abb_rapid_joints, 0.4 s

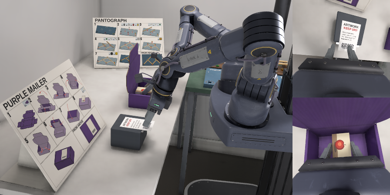R joints 41 62 55 132 -135 70 103, 465 -161 53, 64 -3 -77, -5 -100 0, 59. L joints 67 31 68 125 -69 39 43, 418 254 119, 34 -14 -93, -4 -99 13, 41. Torso joints 456. Base. Camera 332 1276 677, 8 -90 -42, -99 -11 4
T_ROB_R: MoveAbsJ [40.5,61.8,55.2,131.7,-135.0,69.7,103.1], vmax, fine, tool0;
T_ROB_R: g_MoveTo 58.8;
T_ROB_L: MoveAbsJ [66.7,30.6,67.7,125.4,-68.9,39.3,42.7], vmax, fine, tool0;
T_ROB_L: g_MoveTo 40.6;
Set_torso [455.7];
Set_base [0.0,0.0,0.0];

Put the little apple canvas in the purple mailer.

T_ROB_R: MoveAbsJ [41.2,65.8,52.6,131.0,-139.8,70.7,103.7], vmax, fine, tool0;
T_ROB_R: g_MoveTo 76.8;
T_ROB_L: MoveAbsJ [66.7,30.6,67.7,125.4,-68.7,39.4,42.6], vmax, fine, tool0;
Set_base [0.0,-0.1,0.0];
